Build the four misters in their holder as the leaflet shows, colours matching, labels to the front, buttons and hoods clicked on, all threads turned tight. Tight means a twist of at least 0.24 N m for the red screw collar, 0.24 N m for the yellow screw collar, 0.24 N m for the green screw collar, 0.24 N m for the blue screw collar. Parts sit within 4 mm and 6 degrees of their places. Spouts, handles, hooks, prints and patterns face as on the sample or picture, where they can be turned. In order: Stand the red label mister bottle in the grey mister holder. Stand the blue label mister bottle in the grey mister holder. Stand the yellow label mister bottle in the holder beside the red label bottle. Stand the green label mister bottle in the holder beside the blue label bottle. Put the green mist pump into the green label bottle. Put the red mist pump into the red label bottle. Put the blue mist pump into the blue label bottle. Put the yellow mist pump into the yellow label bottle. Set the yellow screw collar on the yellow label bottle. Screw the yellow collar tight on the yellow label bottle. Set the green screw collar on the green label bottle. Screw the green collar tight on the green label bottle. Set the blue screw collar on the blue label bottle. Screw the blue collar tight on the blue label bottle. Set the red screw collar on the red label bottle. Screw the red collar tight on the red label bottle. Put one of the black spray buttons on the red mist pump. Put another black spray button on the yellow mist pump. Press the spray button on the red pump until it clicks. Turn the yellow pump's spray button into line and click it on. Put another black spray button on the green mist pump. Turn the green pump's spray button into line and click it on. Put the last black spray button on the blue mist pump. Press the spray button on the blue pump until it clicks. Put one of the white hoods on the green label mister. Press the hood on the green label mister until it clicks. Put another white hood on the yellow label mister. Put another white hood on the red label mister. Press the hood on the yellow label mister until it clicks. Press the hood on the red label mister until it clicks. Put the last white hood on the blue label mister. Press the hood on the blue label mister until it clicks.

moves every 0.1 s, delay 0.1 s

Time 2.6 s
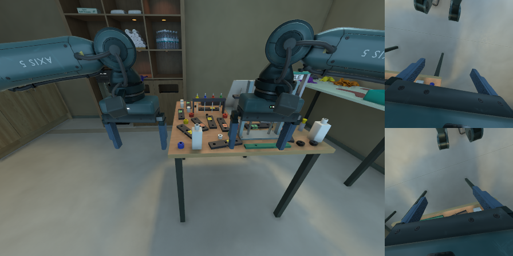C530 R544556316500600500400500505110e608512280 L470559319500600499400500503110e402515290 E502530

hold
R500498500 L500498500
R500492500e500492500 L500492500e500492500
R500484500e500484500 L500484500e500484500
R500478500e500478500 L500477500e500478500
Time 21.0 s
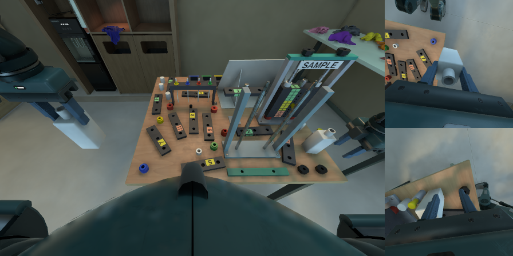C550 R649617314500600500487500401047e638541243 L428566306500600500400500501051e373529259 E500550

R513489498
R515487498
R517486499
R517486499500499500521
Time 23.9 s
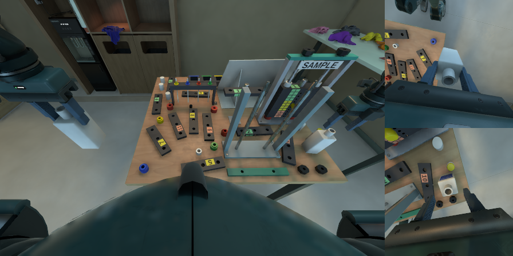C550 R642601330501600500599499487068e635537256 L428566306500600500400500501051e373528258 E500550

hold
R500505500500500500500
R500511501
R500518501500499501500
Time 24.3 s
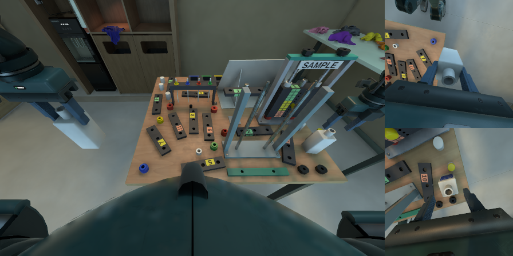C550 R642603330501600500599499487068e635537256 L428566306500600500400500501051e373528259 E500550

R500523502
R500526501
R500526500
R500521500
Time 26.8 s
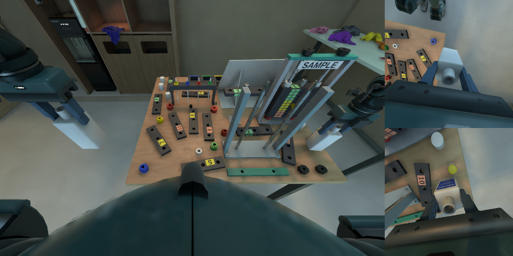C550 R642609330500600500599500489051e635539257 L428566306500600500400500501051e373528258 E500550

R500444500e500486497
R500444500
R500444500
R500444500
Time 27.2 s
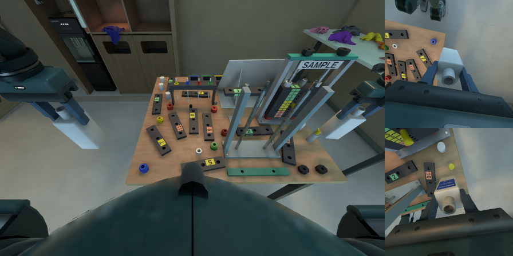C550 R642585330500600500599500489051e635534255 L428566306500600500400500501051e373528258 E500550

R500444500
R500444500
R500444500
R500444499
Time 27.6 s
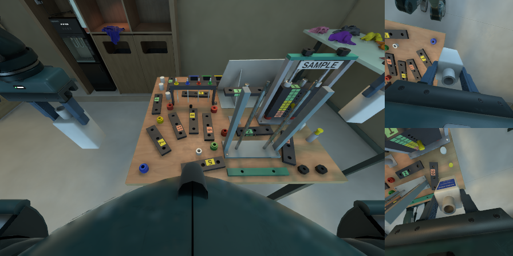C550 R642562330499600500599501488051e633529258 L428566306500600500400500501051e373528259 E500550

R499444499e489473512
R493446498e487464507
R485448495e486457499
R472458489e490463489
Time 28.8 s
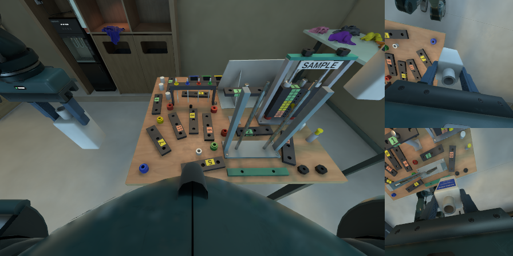C550 R601528314500600500599500488051e628506252 L428566306500600500400500501051e373528259 E500550

R450514481
R458528484
R468540488
R480550493
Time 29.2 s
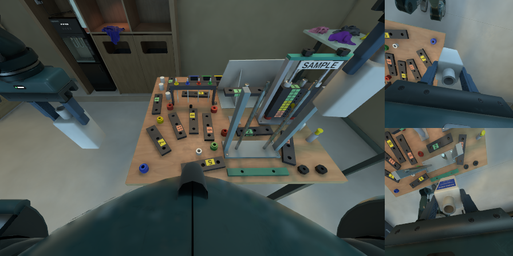C550 R582536307500600500599500488051e628506253 L428566306500600500400500501051e373528259 E500550

R491554497
R497553499
R499548500
R499535500
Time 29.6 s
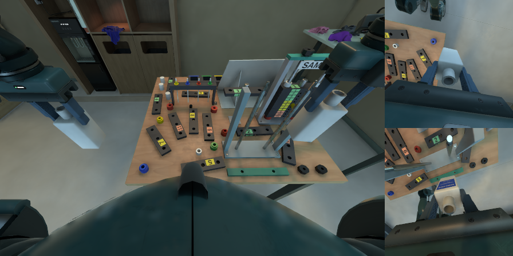C550 R578558306500600500599500488051e631514254 L428566306500600500400500501051e373528259 E500550

R500522500
R500510500
hold
hold
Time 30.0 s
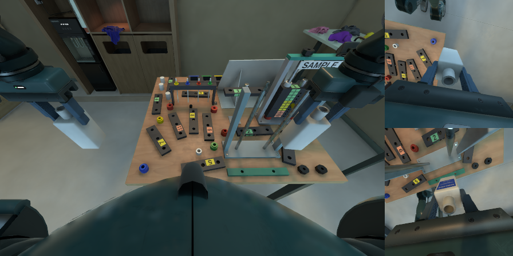C550 R578566306499600500599500489051e632519254 L428566306500600500400500501051e373528259 E500550

hold
B499501499
B498502496
B497504492
B495506488
B494509484
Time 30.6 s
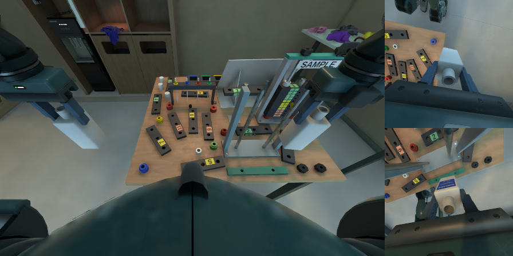C550 R578566306499600500599501488051e632519254 L428566306500600500400500501051e373528259 E500550

B492511479
B490513475
B489515470
B488517467
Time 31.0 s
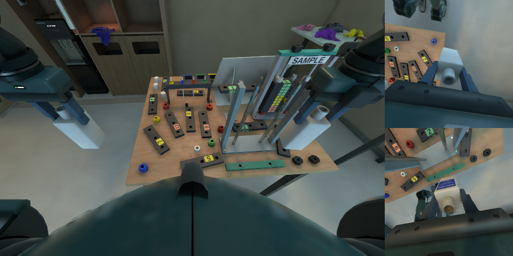C550 R578566306499600500599501488051e633519254 L428566306500600500400500501051e373528258 E500550

B486519463
B484521459
B483524455
B482526451
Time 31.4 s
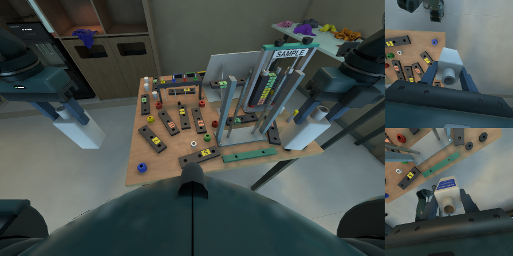C550 R578566306499600500599501488051e632519254 L428566306500600500400500501051e373528259 E500550

B481527448
B480529445
B479530442
B478532439
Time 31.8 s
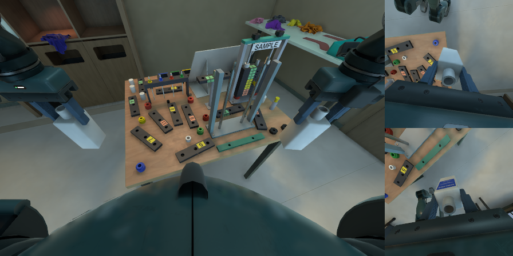C550 R578566306499600500599501488051e632519254 L428566306500600500400500501051e373528259 E500550

B477534435
B476536433
B475537431
B474538428
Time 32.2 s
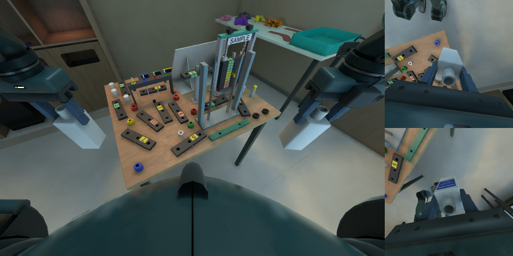C550 R578566306499600500599501488051e632519254 L428566306500600500400500501051e373528259 E500550

B474539427
B473540425
B472542422
B472542420
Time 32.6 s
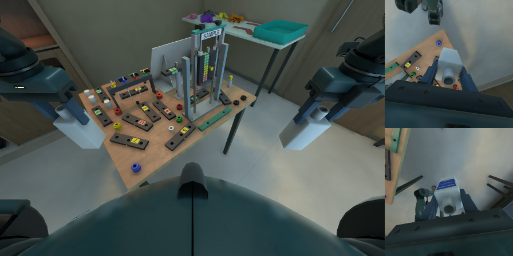C550 R578566306499600500599501488051e632519254 L428566306500600500400500501051e373528258 E500550

B472542420
B472543419
B471544419
B471545417
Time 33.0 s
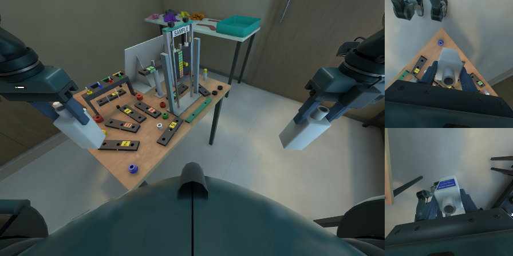C550 R578566306499600500599501488051e632519254 L428566306500600500400500501051e373528259 E500550

B471544417
B471544417
B470545416
B470545416
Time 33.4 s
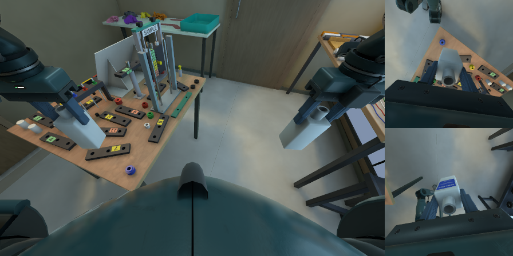C550 R578566306499600500599501488051e632519254 L428566306500600500400500501051e373528258 E500550

B471544417
B472543418
B472543419
B472542421
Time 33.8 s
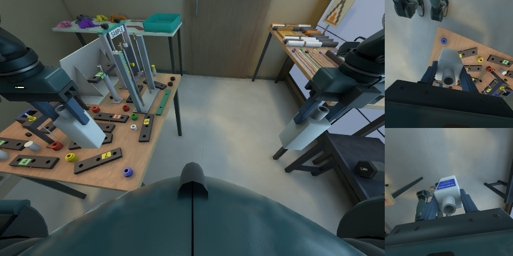C550 R578566306499600500599501488051e632519254 L428566306500600500400500501051e373528259 E500550

B472542423
B472541424
B473539426
B474538427
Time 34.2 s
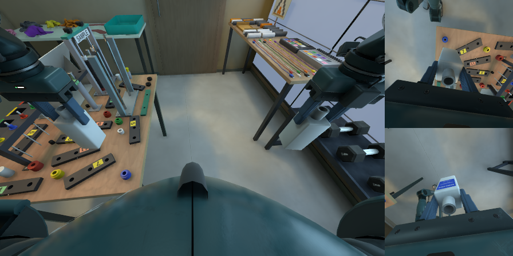C550 R578566306499600500599501488051e633519254 L428566306500600500400500501051e373528259 E500550

B475537429
B476536432
B477535435
B478533438
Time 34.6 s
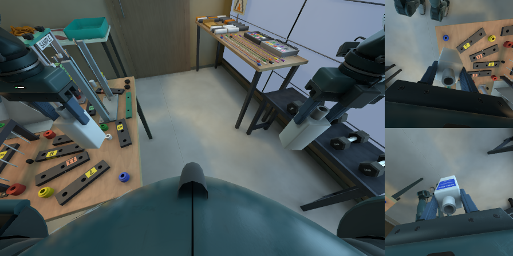C550 R578566306499600500599501488051e633519254 L428566306500600500400500501051e373528259 E500550

B478532440
B479530443
B480528447
B482525451
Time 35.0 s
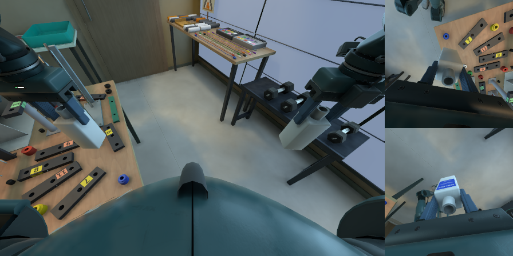C550 R578566306499600500599501488051e633519254 L428566306500600500400500501051e373528259 E500550

B483523454
B485522457
B486521461
B487518466
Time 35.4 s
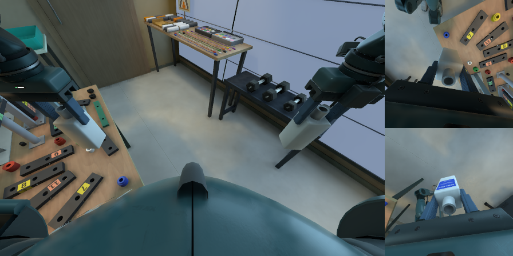C550 R578566306499600500599501488051e632519254 L428566306500600500400500501051e373528259 E500550

B488516469
B490513473
B491511478
B493509482
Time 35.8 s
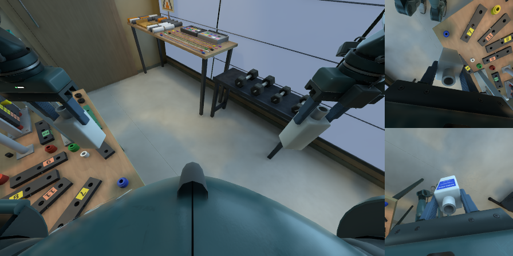C550 R578566306499600500599501488051e633519254 L428566306500600500400500501051e373528259 E500550

B494508486
B496505490
B498503495
hold
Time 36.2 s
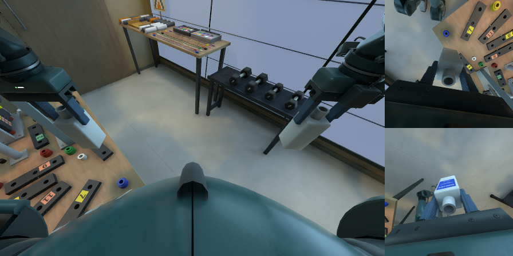C550 R578566306499600500599501488051e633519254 L428566306500600500400500501051e373528259 E500550

hold
hold
hold
hold
B499501499
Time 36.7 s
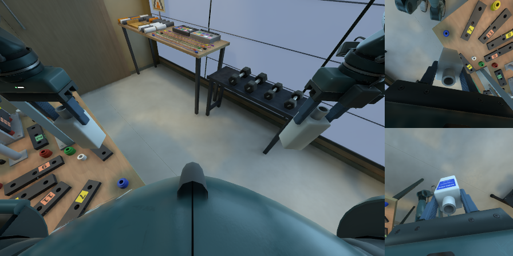C550 R578566306499600500599501488051e632519254 L428566306500600500400500501051e373528259 E500550

B496502498
B492505496
B488507494
B485509492
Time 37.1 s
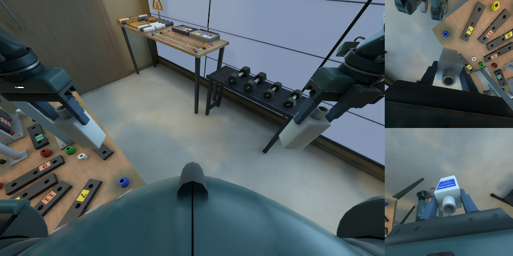C550 R578566306499600500599501489051e633519255 L428566306500600500400500501051e373528259 E500550

B481510491
B478512489
B475514488
B472517486
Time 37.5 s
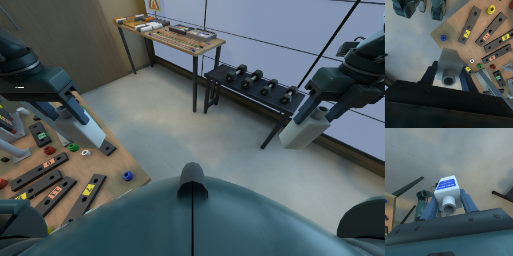C550 R578566306499600500599501488051e633519256 L428566306500600500400500501051e373528259 E500550

B468519484
B465521482
B463522481
B460524479
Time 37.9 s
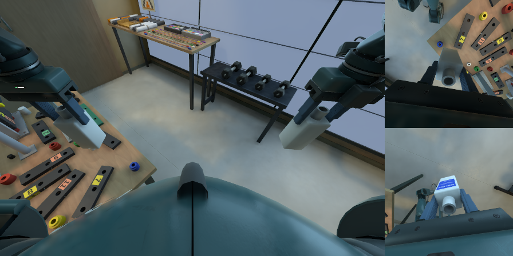C550 R578566306499600500599501488051e633519257 L428566306500600500400500501051e374528260 E500550

B457525478
B454527477
B452528476
B449530474
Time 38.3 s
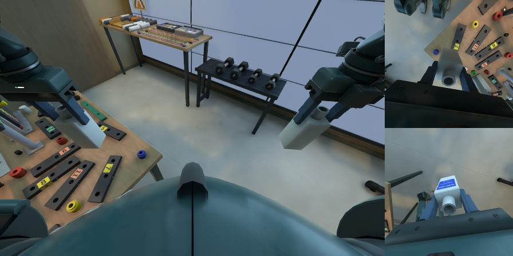C550 R578566306499600500599501488051e634519258 L428566306500600500400500501051e374528260 E500550

B447532473
B445533472
B443534471
B442535470
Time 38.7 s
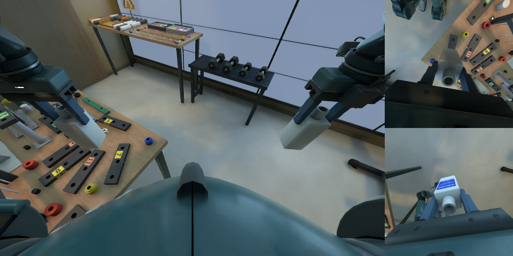C550 R578566306499600500599501488051e634519258 L428566306500600500400500501051e374528260 E500550

B440537469
B438537469
B436538468
B436539467
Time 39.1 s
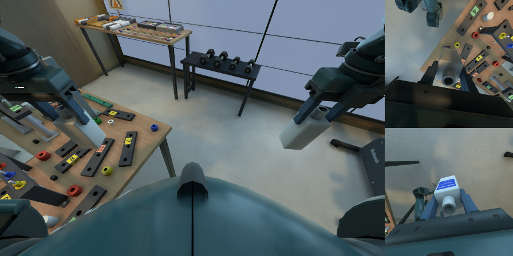C550 R578566306499600500599501488051e634519259 L428566306500600500400500501051e374528261 E500550

B435540466
B434540466
B433540466
B433540466
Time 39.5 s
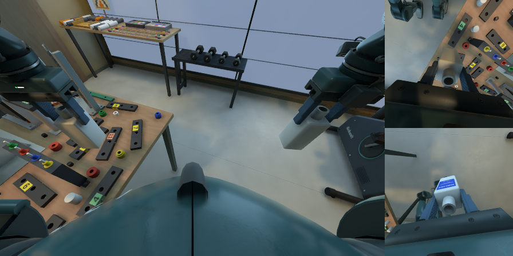C550 R578566306499600500599501488051e634519259 L428566306500600500400500501051e374528260 E500550

B433540466
B433541466
B433541465
B433541465
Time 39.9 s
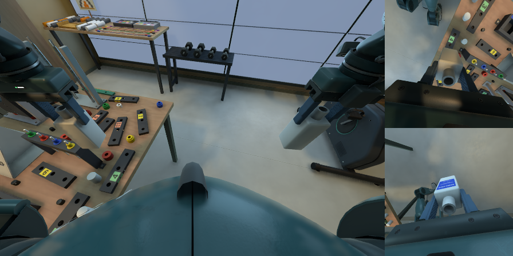C550 R578566306499600500599501488051e634519259 L428566306500600500400500501051e374528260 E500550

B434540466
B433540467
B435539467
B436539467
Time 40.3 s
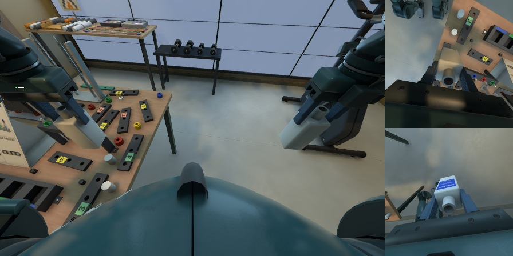C550 R578566306499600500599501488051e634519259 L428566306500600500400500501051e374528261 E500550

B437539467
B438538468
B439536469
B441535470
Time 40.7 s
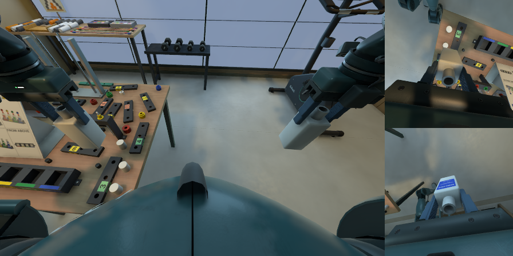C550 R578566306499600500599501488051e634519259 L428566306500600500400500501051e374528261 E500550

B443534471
B444533472
B446532473
B449531474
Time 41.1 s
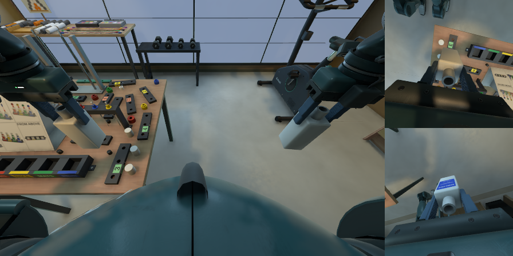C550 R578566306499600500599501488051e634519258 L428566306500600500400500501051e374528260 E500550

B452529475
B454527477
B456525478
B460524479
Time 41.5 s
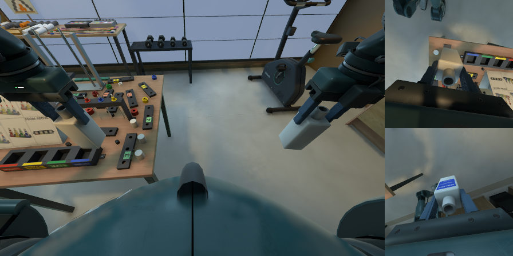C550 R578566306499600500599501488051e634519257 L428566306500600500400500501051e374528260 E500550

B462523480
B465520483
B468518484
B471517486
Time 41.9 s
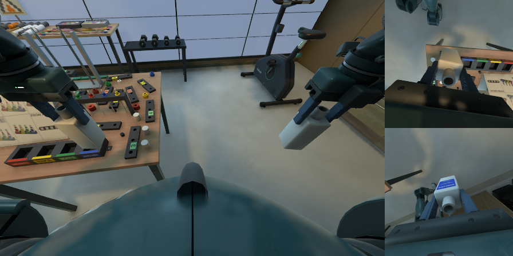C550 R578566306499600500599501488051e633519254 L428566306500600500400500501051e373528259 E500550

B474515487
B478513489
B481511490
B485509492
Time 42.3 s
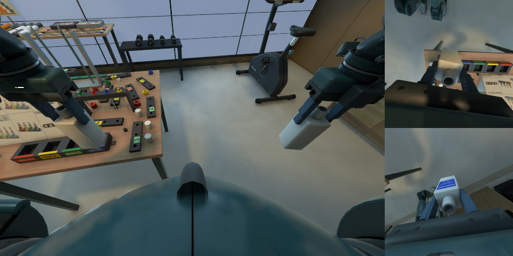C550 R578566306499600500599501488051e633519256 L428566306500600500400500501051e373528259 E500550

B488507494
B491505496
B495503497
hold
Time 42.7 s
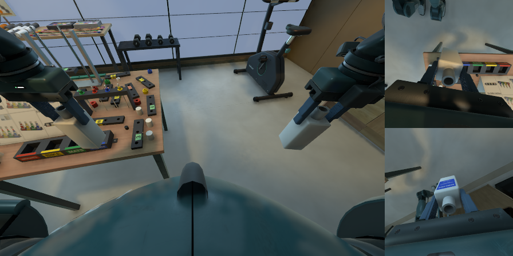C550 R578566306499600500599501488051e633519255 L428566306500600500400500501051e373528259 E500550

hold
hold
hold
hold
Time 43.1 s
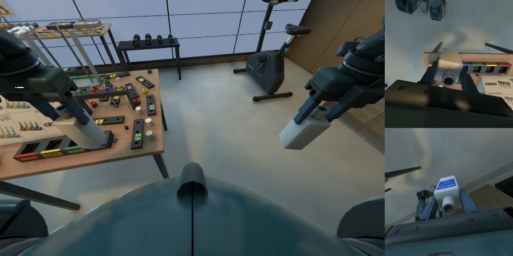C550 R578566306499600500599501488051e633519254 L428566306500600500400500501051e373528259 E500550

B501501502
B503505507
B506509514
B509514521
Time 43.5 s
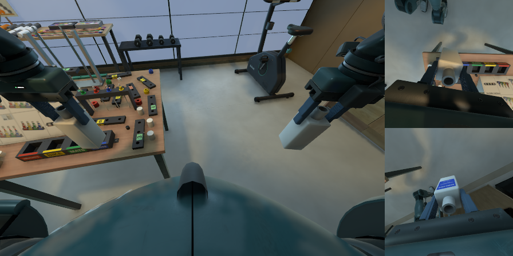C550 R578566306499600500599501489051e633519253 L428566306500600500400500501051e373528259 E500550

B512519528
B515523533
B517526539
B519530544
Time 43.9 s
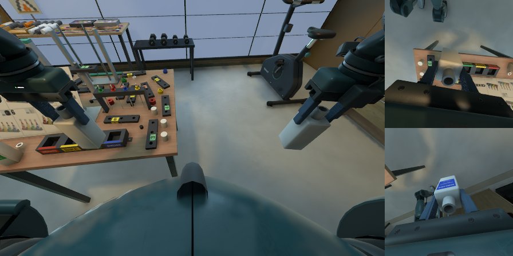C550 R578566306499600500599501489051e634519251 L428566306500600500400500501051e375528259 E500550

B521533549
B522535552
B523537555
B524539557
